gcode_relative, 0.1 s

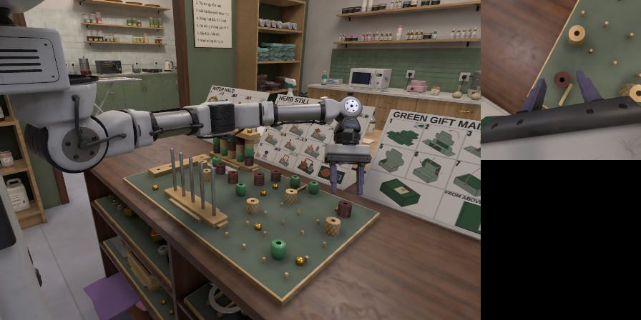R 803 -272 90, -38 -33 -87, -65 76 0, 56. Base. Camera 137 -560 431, 64 68 -36, 73 -69 1

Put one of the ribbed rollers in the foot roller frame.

G91 G1 X-1.3 Y-1.8 Z-8.0
